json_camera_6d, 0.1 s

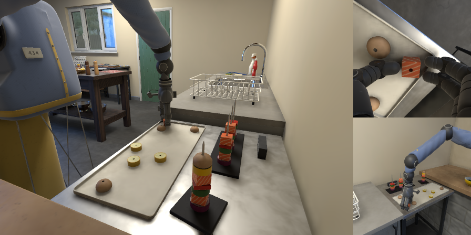R -50 24 893, 1 94 34, -16 -33 93, 41, tips 0 -33 158, 15 31 160, -15 31 160. Camera 340, 1 -94 -34
{"arm": {"position": [-0.050, 0.024, 0.893], "rotation": [-0.988, 0.062, -0.143, -0.156, -0.331, 0.931], "gripper": 0.041, "thumb": [0.000, -0.033, 0.158], "index": [0.015, 0.031, 0.160], "middle": [-0.015, 0.031, 0.160]}}

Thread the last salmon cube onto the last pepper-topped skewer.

{"arm": {"position": [-0.050, 0.024, 0.893], "rotation": [-0.988, 0.062, -0.143, -0.156, -0.331, 0.931], "gripper": 0.034, "thumb": [0.000, -0.026, 0.158], "index": [0.015, 0.027, 0.160], "middle": [-0.015, 0.026, 0.160]}}
